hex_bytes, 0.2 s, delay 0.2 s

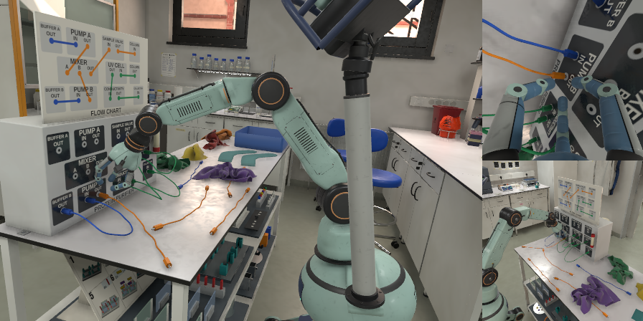R -384 347 931, -54 83 13, -76 -55 36, 31, tips 0 -22 146, 22 12 147, -21 12 147. Base. Camera 455, 2 25 97, 100 -8 0

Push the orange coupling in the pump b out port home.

7FD7C87AC67D96FA46C6D800800800800800800800800800800800800
